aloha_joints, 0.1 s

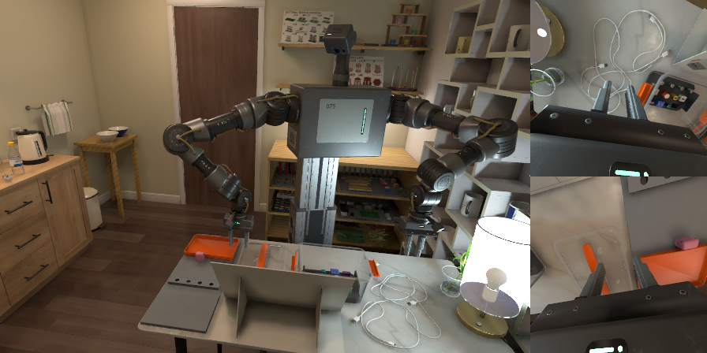R joints 51 74 -119 129 -33 -45 -40, 175 -408 138, -1 0 -100, -30 -96 0, 50. L joints 87 23 -118 112 -60 -17 -17, 448 158 233, 8 -5 -100, -23 -97 3, 26. Torso joints 921. Base. Camera 1248 -516 838, -92 18 -36, 18 98 3
[1.520, 0.396, -2.060, 1.947, -1.051, -0.302, -0.304, 0.24, 0.885, 1.293, -2.070, 2.245, -0.584, -0.777, -0.695, 0.45, 0.921, 0.000, 0.000, 0.000]

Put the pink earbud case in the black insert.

[1.520, 0.396, -2.060, 1.946, -1.051, -0.301, -0.305, 0.24, 0.791, 1.430, -2.076, 2.156, -0.366, -0.657, -0.961, 0.45, 0.921, 0.000, 0.000, 0.000]
